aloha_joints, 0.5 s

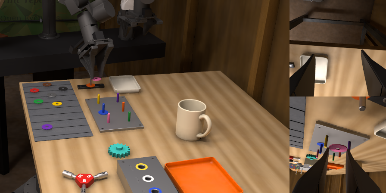R joints 41 32 89 25 113 26, 473 -7 892, 65 4 -76, -12 99 -4, 28. L joints 18 7 100 73 90 18, 308 207 963, 0 1 -100, -1 100 1, 75. Camera 1799 -567 1493, -79 44 -42, 46 89 7
[0.310, 0.128, 1.740, 1.272, 1.578, 0.318, 1.00, 0.714, 0.556, 1.550, 0.429, 1.976, 0.452, 0.38]

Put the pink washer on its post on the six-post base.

[0.310, 0.128, 1.740, 1.272, 1.578, 0.318, 1.00, 0.531, 0.779, 1.243, 0.343, 1.802, 0.154, 0.33]
